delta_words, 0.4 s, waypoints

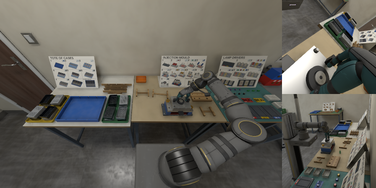R 293 534 428, -1 100 0, -100 -1 0, 39, tips 14 4 106, 13 74 107, 5 36 63. Base. Head 0 48. Camera 675, 0 74 67, 100 0 0

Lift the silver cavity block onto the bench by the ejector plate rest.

R right 1 up 2 tipaway 0 close 6t498503498i499494499m500500500 B500500500 E501501
